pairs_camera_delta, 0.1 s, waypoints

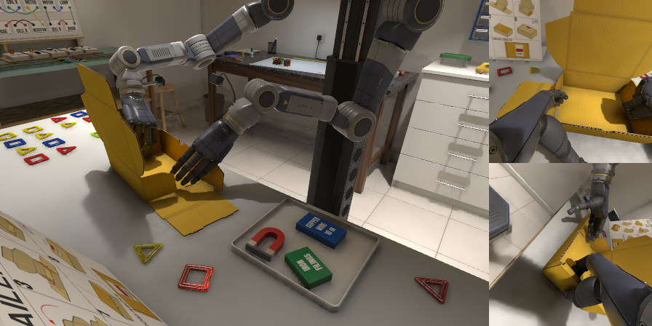R -290 -45 872, -24 90 36, 70 42 -58, 11, tips 13 36 125, 23 63 124, 6 62 123, -10 43 54, -22 42 51. L -134 -8 783, -54 50 68, 44 -52 73, 96, tips 15 22 118, 22 -116 118, 4 -116 120, -13 -117 116, -28 -112 97. Base. Camera 1209, 3 -88 -47

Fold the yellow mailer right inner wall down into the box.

R: position x=+4 y=+21 z=+20 rotation rx=+2.1 ry=+2.1 rz=-3.0 grip=-11 thumb thumb_x=+3 thumb_y=+15 thumb_z=-5 index index_x=+0 index_y=-3 index_z=-1 middle middle_x=+0 middle_y=+0 middle_z=+0 ring ring_x=+0 ring_y=+0 ring_z=+2 little little_x=+1 little_y=+0 little_z=+0 | L: position x=+1 y=+4 z=+3 rotation rx=+2.1 ry=+0.1 rz=-0.1 thumb thumb_x=+0 thumb_y=+0 thumb_z=+1 index index_x=-1 index_y=+0 index_z=+0 middle middle_x=+0 middle_y=-1 middle_z=+0 ring ring_x=+0 ring_y=+0 ring_z=+0 little little_x=-1 little_y=-3 little_z=-3 | base forward=+0 left=+0 turn_left=+0.0
